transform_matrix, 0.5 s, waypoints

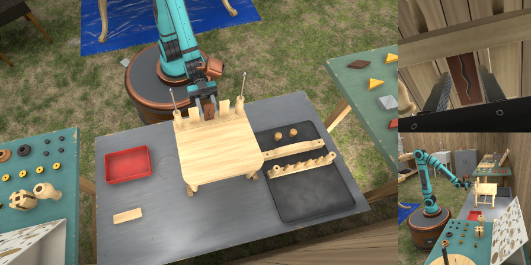R 367 -541 241, 40 -92 1, 92 40 0, 43. Base. Camera 460 -1000 970, -13 45 -88, 98 18 -6
matrix: -0.001 0.916 0.401 0.367 -0.006 0.401 -0.916 -0.541 -1.000 -0.004 0.005 0.241; gripper: 0.043
base: 0.000 0.000 0.000

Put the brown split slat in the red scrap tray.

matrix: -0.003 0.916 0.401 0.367 0.004 0.401 -0.916 -0.540 -1.000 -0.001 -0.005 0.239; gripper: 0.003
